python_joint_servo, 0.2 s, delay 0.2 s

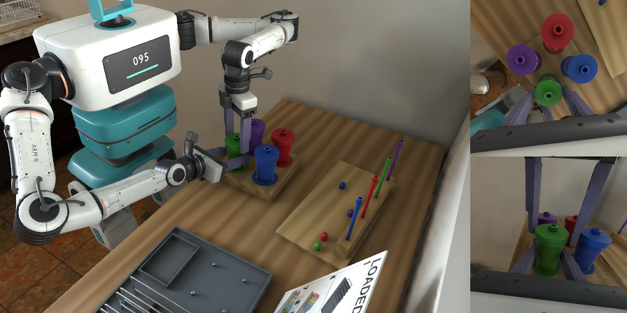R joints 61 31 -99 113 -140 8 18, 341 151 924, 8 95 -31, 100 -9 0, 56. L joints 92 43 -86 127 -85 94 151, 341 145 980, 0 0 -100, 92 -39 0, 78. Torso joints 382. Base. Camera 855 -512 1578, -49 62 -62, 78 62 1
right.servo_j([1.065, 0.544, -1.724, 1.981, -2.439, 0.134, 0.309])
right.gripper.move(0.056)
left.servo_j([1.606, 0.758, -1.492, 2.217, -1.487, 1.640, 2.637])
left.gripper.move(0.078)
torso.move(0.382)
base.move(0.000, 0.000, 0.000)

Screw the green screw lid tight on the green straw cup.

right.gripper.move(0.046)
left.servo_j([1.605, 0.757, -1.492, 2.217, -1.489, 1.640, 2.634])
left.gripper.move(0.038)
